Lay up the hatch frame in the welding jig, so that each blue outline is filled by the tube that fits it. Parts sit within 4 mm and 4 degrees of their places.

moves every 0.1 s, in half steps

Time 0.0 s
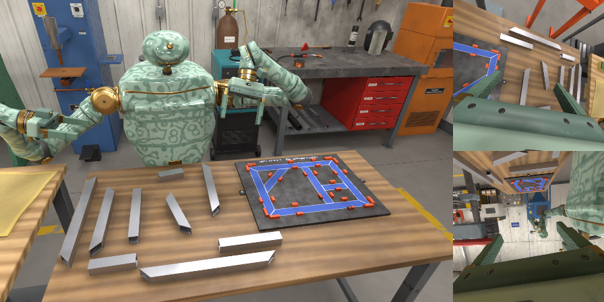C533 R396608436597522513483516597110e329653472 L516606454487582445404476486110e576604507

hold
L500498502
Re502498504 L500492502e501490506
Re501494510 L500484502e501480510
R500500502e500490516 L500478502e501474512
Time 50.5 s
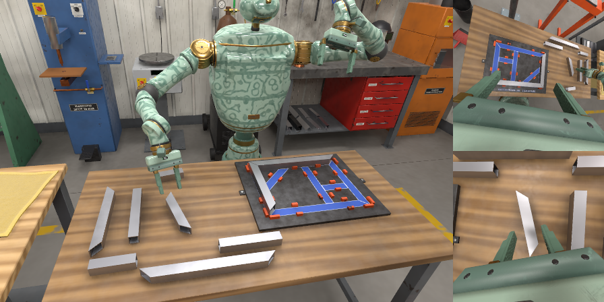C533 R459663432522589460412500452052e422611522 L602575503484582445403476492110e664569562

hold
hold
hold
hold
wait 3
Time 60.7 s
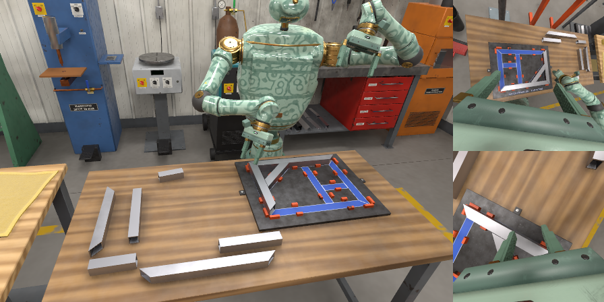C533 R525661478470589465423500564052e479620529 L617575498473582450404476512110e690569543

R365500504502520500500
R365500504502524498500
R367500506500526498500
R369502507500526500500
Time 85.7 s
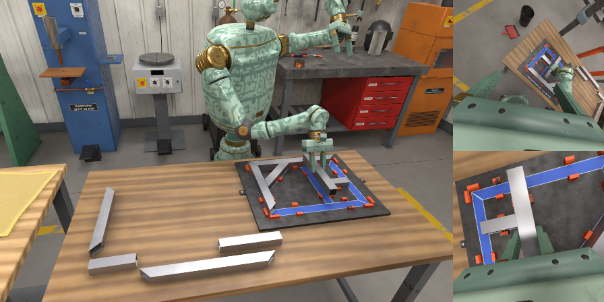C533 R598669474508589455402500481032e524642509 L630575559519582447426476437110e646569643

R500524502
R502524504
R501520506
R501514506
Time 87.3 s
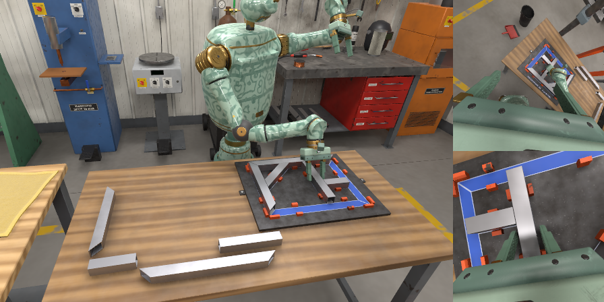C533 R598679475509589455402500481046e523643508 L630575559519582447426476437110e646569643

R500498502
R500490502e503496494
R500478500
R498462496
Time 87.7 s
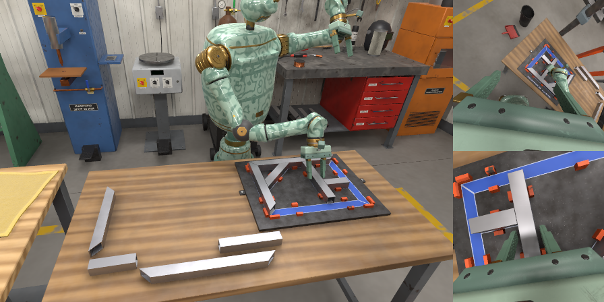C533 R598676475509589455402500481046e523643508 L630575559519582447426476437110e646569643

R495446491
R483436474500500502506
R467436448
R448452422e474494461
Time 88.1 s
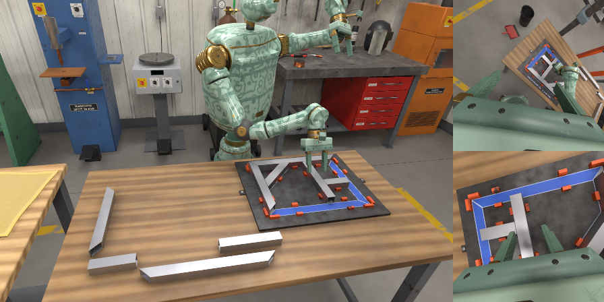C533 R593663467508589455402499480052e524642507 L630575559519582447426476437110e646569643

R430472402e449494445
R417488393500502498500e434494441
R408494394e423494444
R402496401498500500500e419492449
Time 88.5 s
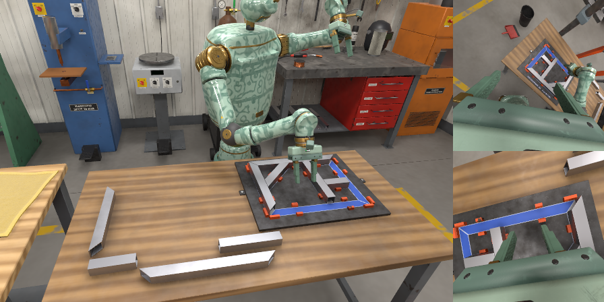C533 R575661445508589455402500481052e511640495 L630575559519582447426476437110e646569643

R397496405e414490455
R393496411e412486461
R388498418500502500500e411486469
R383496424e408482474
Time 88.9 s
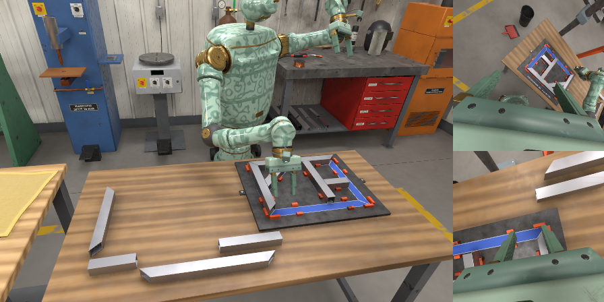C533 R552661426508589455402499481052e492638486 L630575559519582447426476437110e646569643

R381498429
R376498435
R373498443
R370496450498502500500
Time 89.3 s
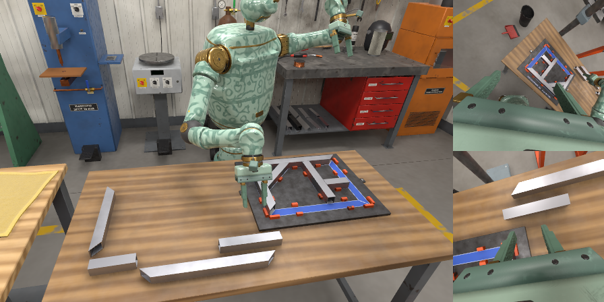C533 R525661413508589455402499482052e472633484 L630575559519582447426476437110e646569643

R366496456
R365496464
R364498470
R364498478
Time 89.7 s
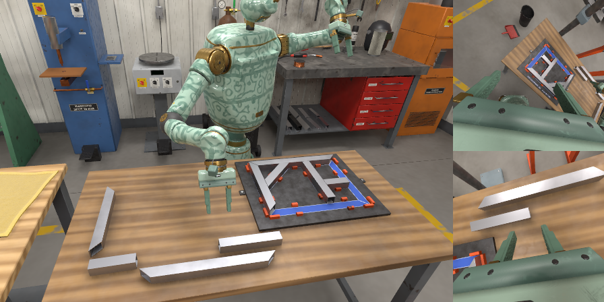C533 R497661405508589455402500482052e453627487 L630575559519582447426476437110e646569643

R361498486e434484535
R360498494e444494540
R361498500498502500500
R363498506
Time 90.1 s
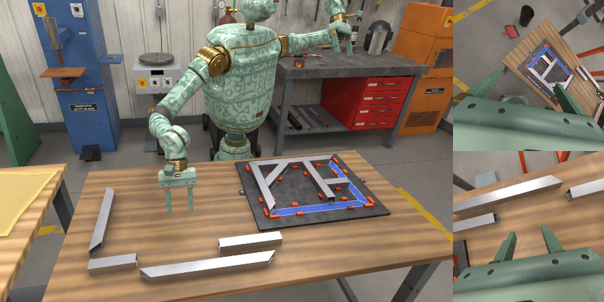C533 R467660404508589454402500482052e440624495 L630575559519582447426476437110e646569643

R360500514
R363502522
R364504530
R365506538500502502500
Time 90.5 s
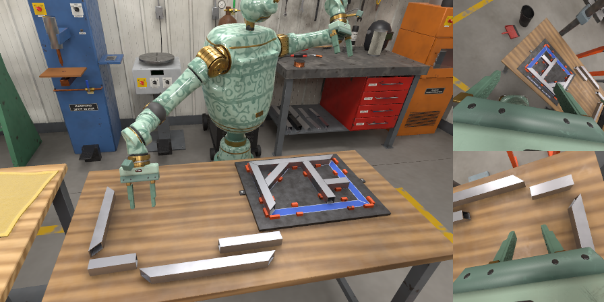C533 R437660409508589455402500482052e433625504 L630575559519582447426476437110e646569643

R367508545
R372510549
R382512552
R400512550
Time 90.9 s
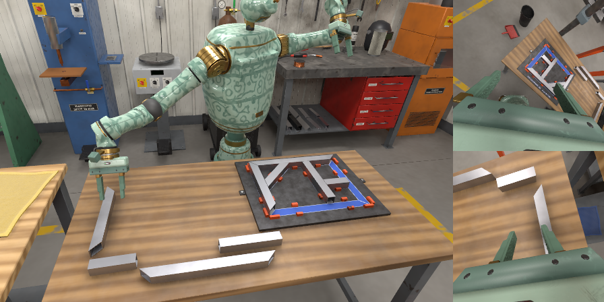C533 R411661419508589454402500483052e428624512 L630575559519582447426476437110e646569643

R423512542
R451512529
R474508515
R489504507
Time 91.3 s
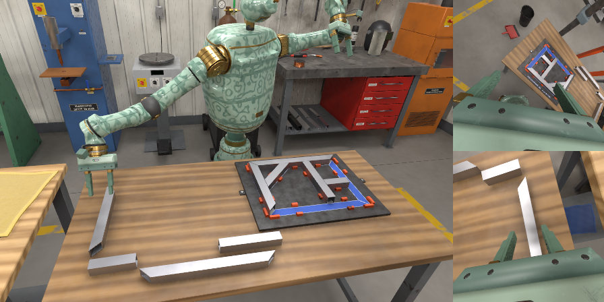C533 R402662424508589455401500483052e426624515 L630575559519582447426476437110e646569643

hold
R500502502500502500500
hold
hold
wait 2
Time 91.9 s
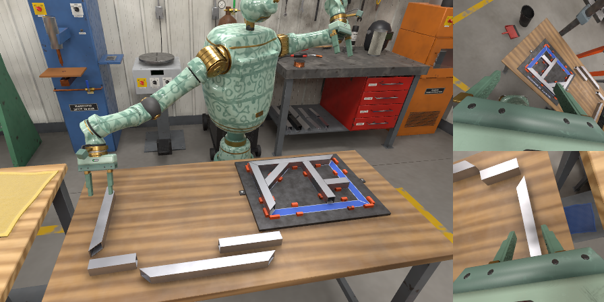C533 R402663425507589455401500484052e426624515 L630575559519582447426476437110e646569643

hold
hold
R500508498
R503522492
R504544482500498500500
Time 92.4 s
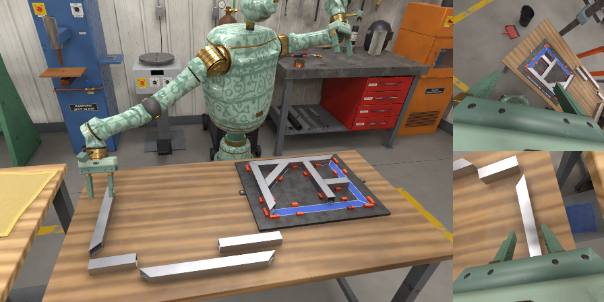C533 R402666424508589455401500484052e427625514 L630575559519582447426476437110e646569643

R502562476
R503570474
R503568474
R502550482
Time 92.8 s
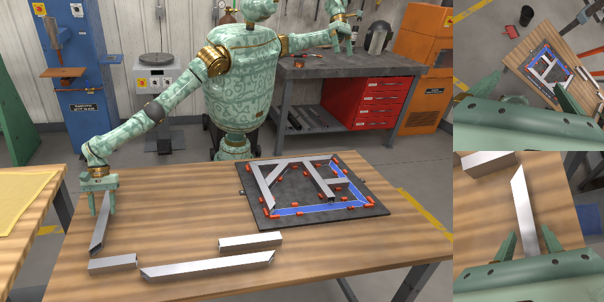C533 R403681418508589455402500482052e431626507 L630575559519582447426476437110e646569643

R501530490
R500512496
hold
hold
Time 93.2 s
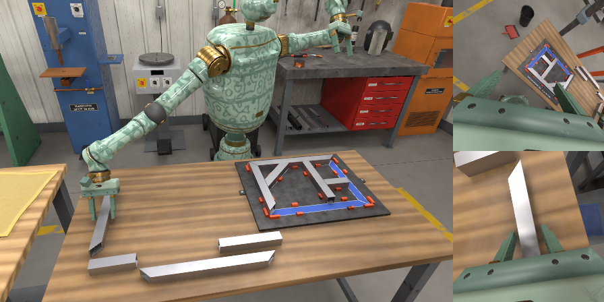C533 R403683417508589455402500482052e433626505 L630575559519582447426476437110e646569643

R500500500500500502460
R500500500500500500460
R500500500500500500465
hold
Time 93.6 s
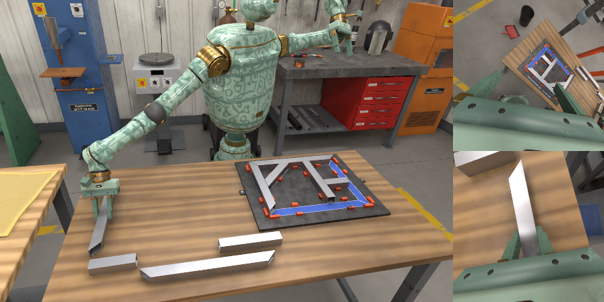C533 R403683417508589455402499482032e433626505 L630575559519582447426476437110e646569643

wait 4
R502502500
hold
hold
hold
R500486502
R500466500
R502440498
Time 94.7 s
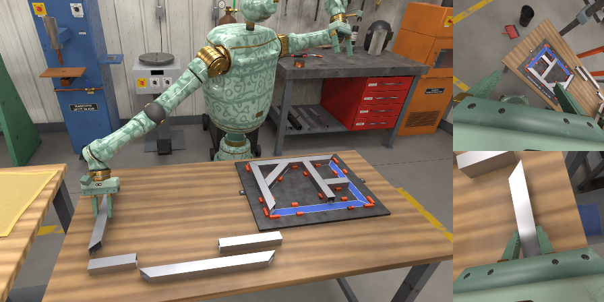C533 R403681417508589455402500483032e432626506 L630575559519582447426476437110e646569643

R506422501500498500500
R522420498500490500500
R545430493498480500500
R578452488498468500500
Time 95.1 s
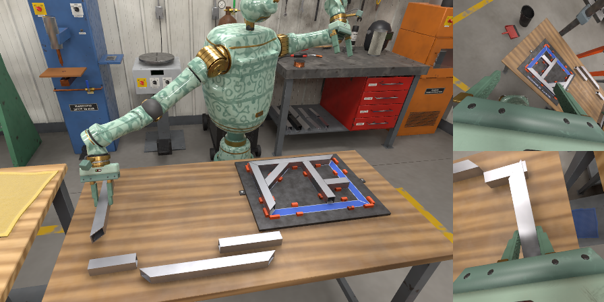C533 R408665417510589455403499476032e429623508 L630575559519582447426476437110e646569643

R608474485500456500500
R628488487500448500500e520510482
R638494490498446498500
R641496496498444498500
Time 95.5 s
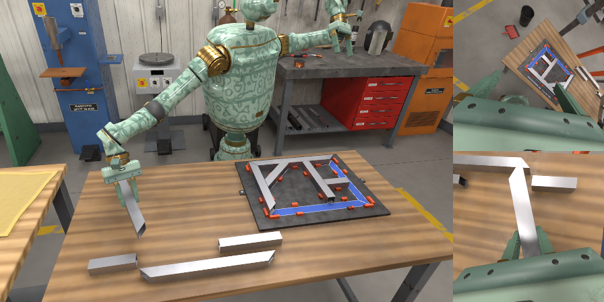C533 R433662414525589461417499445032e432625505 L630575559519582447426476437110e646569643

R643496501500442500500
R640496506500442500500
R640496510498442498500
R639496516498442498500
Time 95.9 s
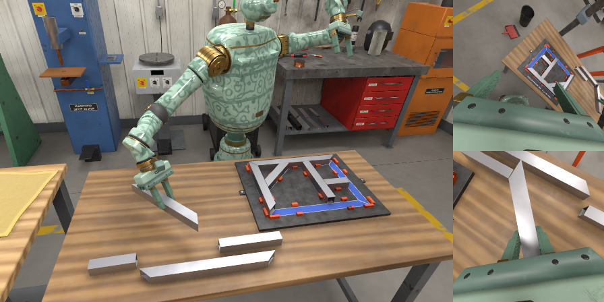C533 R463662414539589475447499415032e436624499 L630575559519582447426476437110e646569643

R637496520500444498500
R636496526500442498500e538498460
R636496530498440498500e547502457
R635496534498440498500e551502457
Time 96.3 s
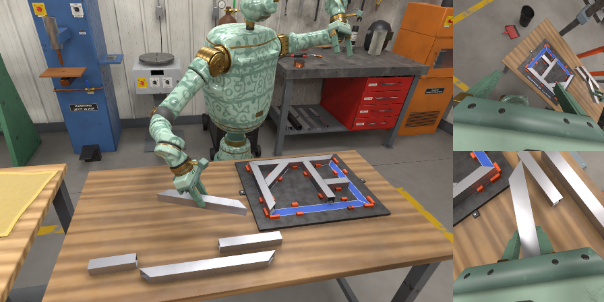C533 R492662419546589493487499401032e444624491 L630575559519582447426476437110e646569643

R631496538500442500500e559500456
R630496542500440498500e571502457
R628496545498440498500e580506462
R626498549498440498500e588508465
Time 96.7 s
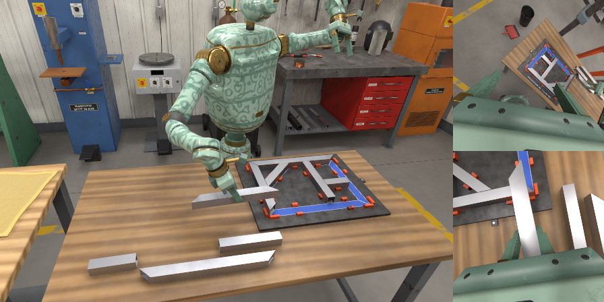C533 R519663428544589514530500405032e458625482 L630575559519582447426476437110e646569643

R623498553500440498500e598508470
R619500555500438498500
R615502556500438498500
R605506553500444498500
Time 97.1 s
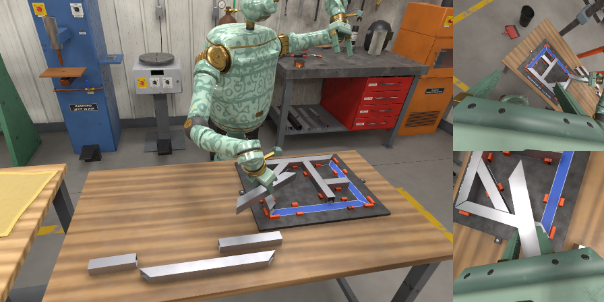C533 R544663439534588532569500428032e480625477 L630575559519582447426476437110e646569643

R595506550498448498500
R572506542498458500500
R551504531500470500500
R528502519500482500500
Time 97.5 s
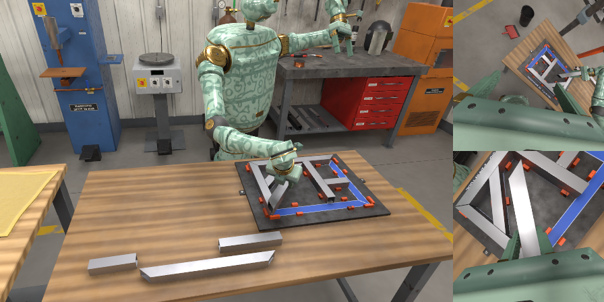C533 R561665448522588542589500454032e497624476 L630575559519582447426476437110e646569643

R513500507
R504500502500498498500
hold
R498498502500500500500
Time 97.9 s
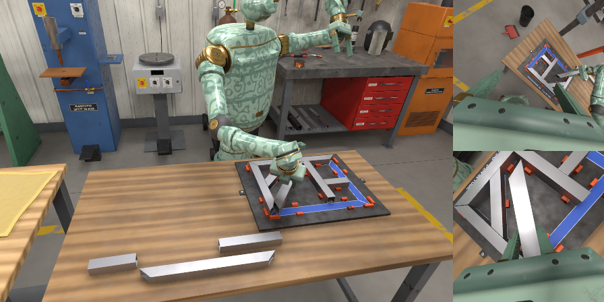C533 R563665449521588542590499457032e500624476 L630575559519582447426476437110e646569643

hold
hold
R500498500
hold
B500499503
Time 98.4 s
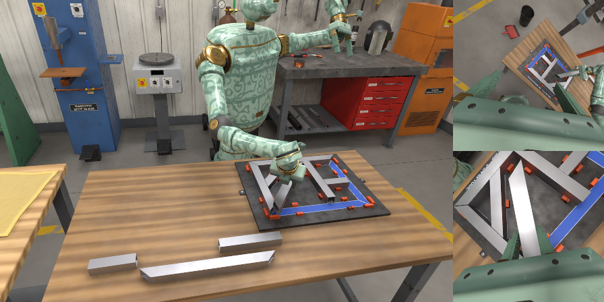C533 R563665449521588542590499457032e500624476 L630575559519582447426476437110e646569643

B500497512
B500494525
B500491538
B501488549
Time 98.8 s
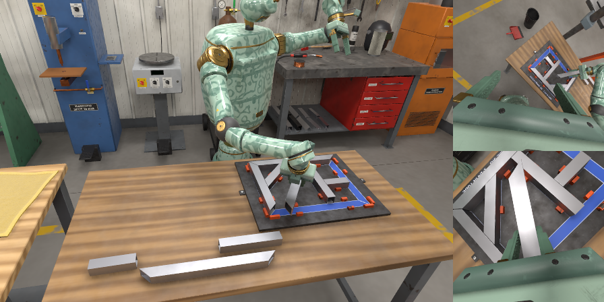C533 R573665451517588544594499465032e506624474 L631575566524582448432476431110e641569650

B501485560
B501483567
B501482573
B501481576
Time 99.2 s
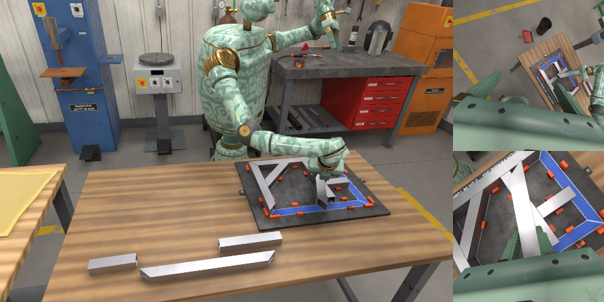C533 R596665459508588547599499485032e525624468 L629575584534582454447476418110e624569667

B501481577
B502481575
B502482572
B501484565
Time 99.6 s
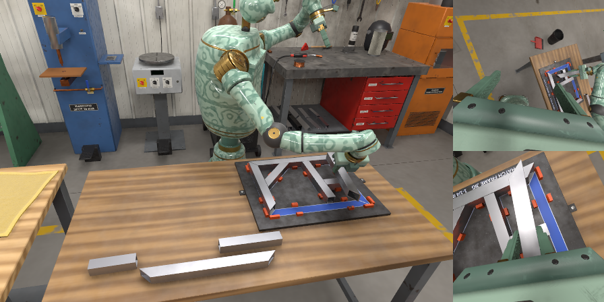C533 R619665473498588547600499506032e548624466 L624575602543582463466476409110e600569681

B500486556
B500488546
B501492534
B501495521
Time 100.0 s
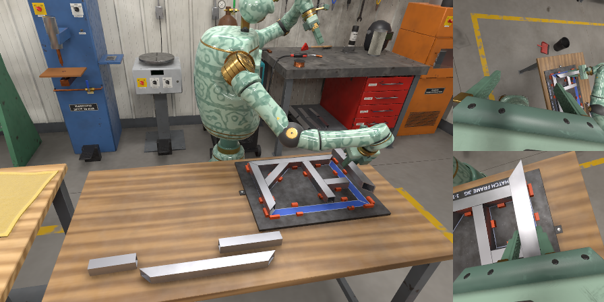C533 R630665483492588547598499519032e563624467 L619575611547582468478476405110e583569688

hold
hold
hold
hold
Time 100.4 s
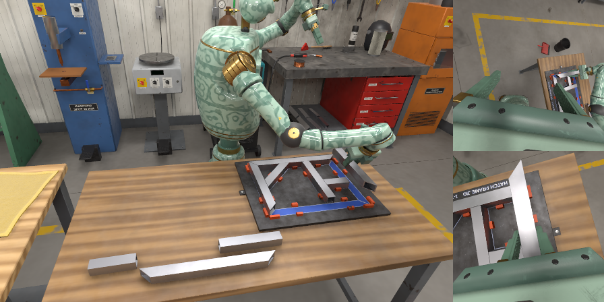C533 R631665483492588547598499519032e564624467 L619575612547582469478476405110e582569689

hold
hold
hold
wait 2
R503514494
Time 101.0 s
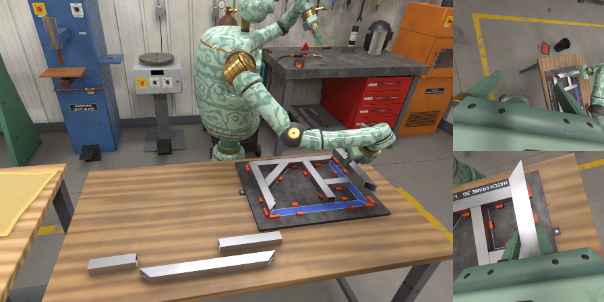C533 R631665483492588547598499519032e564624467 L619575612547582469478476405110e582569689

R505530488498498502500
R505534490
R503526494
R498524498
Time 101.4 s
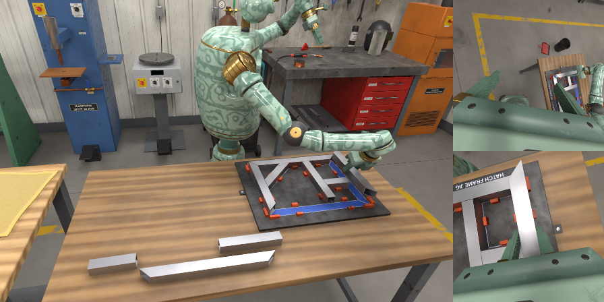C533 R632672482490588546598500521032e566624470 L619575612547582469479476405110e582569689

R494522499
R494520501
R494516501
R496512500
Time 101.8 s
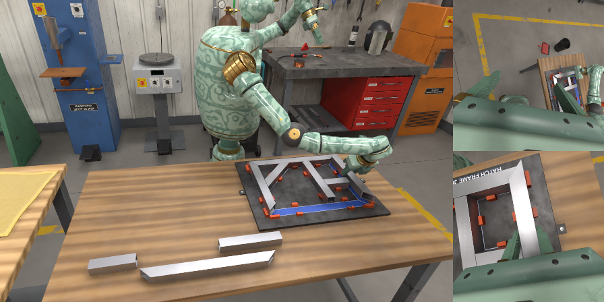C533 R631677482490588546598500520032e565626471 L619575612547582469478476405110e582569689

R498510500
R498510500
R498510500
R500506500
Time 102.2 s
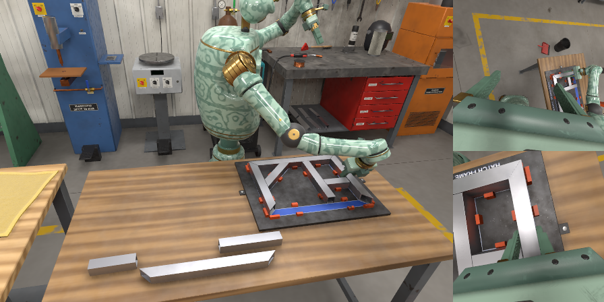C533 R631679482490588546598500520032e565626472 L619575612547582469478476405110e582569689

R500504500
hold
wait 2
R500498500
hold
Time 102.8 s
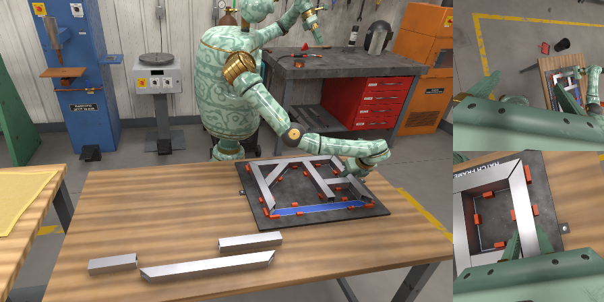C533 R631680481490588545598501520032e566626472 L619575612547582469478476405110e582569689

hold
hold
R500500500500500500514
hold
R498502502
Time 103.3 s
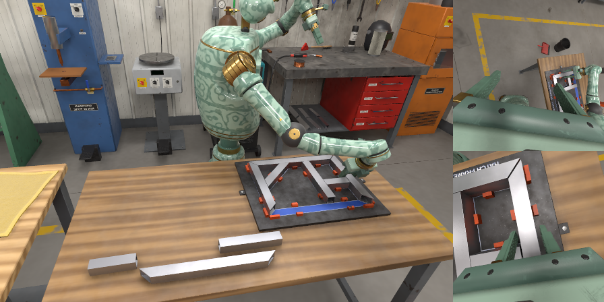C533 R631680481490589545598501521046e566626472 L619575612547582469478476405110e582569689

hold
R498494500
R500480500
R498464498500502498500
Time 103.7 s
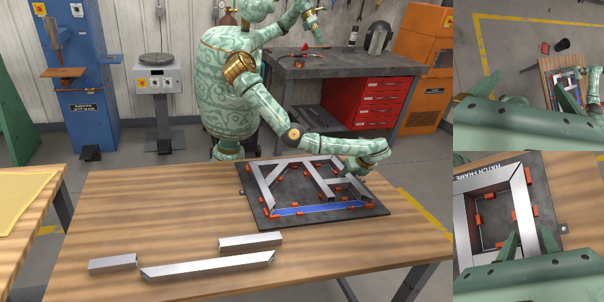C533 R631677482490589545598500520046e565626471 L619575612547582469478476405110e582569689

R493446493500504500500
R480434482500510500506
R459434466500520500500
R437446447502534500500
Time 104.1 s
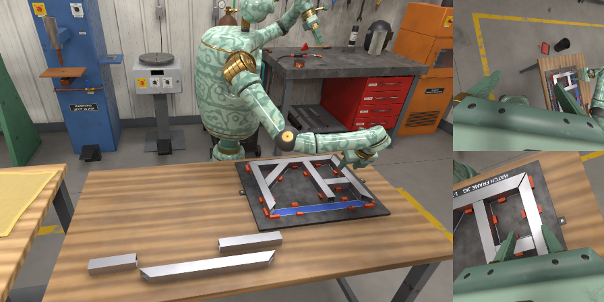C533 R625665476497589545600499509052e558625463 L619575612547582469478476405110e582569689

R421466431502546502500
R413484423502556502500
R414494421502562500500e365500448
R419498423502562500500e371496465
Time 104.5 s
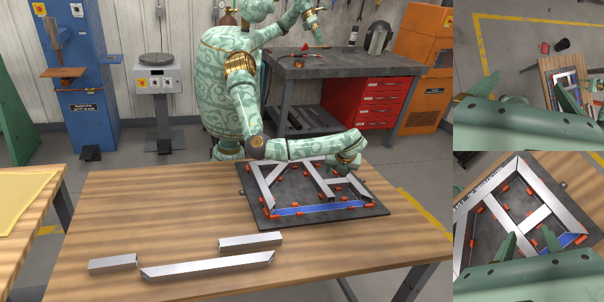C533 R607662460516589544595499467052e532625449 L619575612547582469478476405110e582569689

R425500428502562502500e380492478
R431498431502564502500e389492489
R434500435500564500500e399500504
R438500437500562500500e410508517
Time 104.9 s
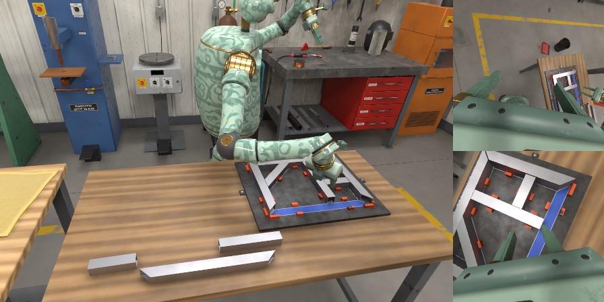C533 R593661446534588532569500428052e508624446 L619575612547582469478476405110e582569689

R438500439500562502500e421514526
R440502440502564502500
R442502440500564500500
R444502442500564500500
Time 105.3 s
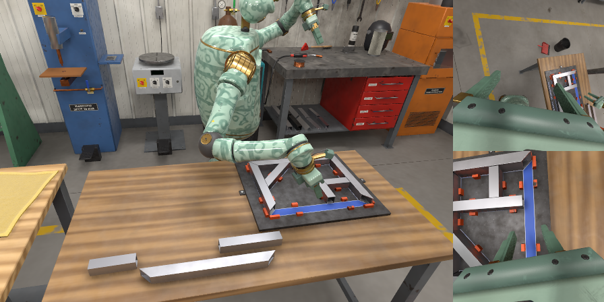C533 R580661433545588514529500404052e492627452 L619575612547582469478476405110e582569689

R445502444500564502500
R445502446502564502500e462516532
R447502448502562500500e468518533
R447502450500562500500e473514529
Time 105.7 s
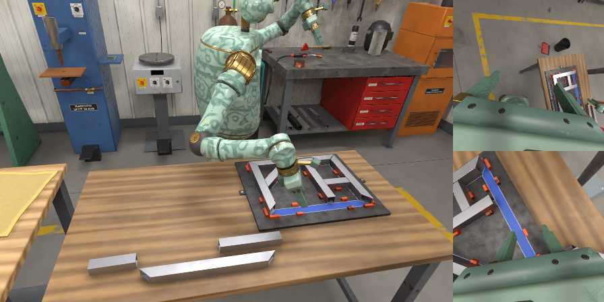C533 R568662422546588493482501402052e483631459 L619575612547582469478476405110e582569689

R447500450500564502500e477510526
R447500450500564502500
R449502452500564500500
R450502455500564500500
